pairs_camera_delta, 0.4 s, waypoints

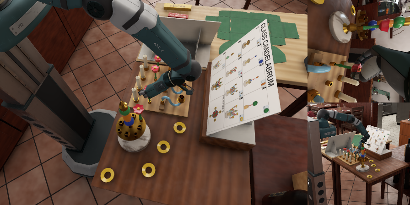R -23 -54 812, -33 -5 94, -82 50 -26, 27, tips 15 23 124, 21 64 126, 4 66 125. Base. Camera 799, -5 -52 -86

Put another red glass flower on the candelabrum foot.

position x=-1 y=-13 z=-22 rotation rx=+0.1 ry=-0.1 rz=+0.1 grip=-15 thumb thumb_x=+1 thumb_y=+10 thumb_z=-2 index index_x=-1 index_y=-7 index_z=-2 middle middle_x=+0 middle_y=-3 middle_z=-1 | base forward=+0 left=+0 turn_left=+0.0
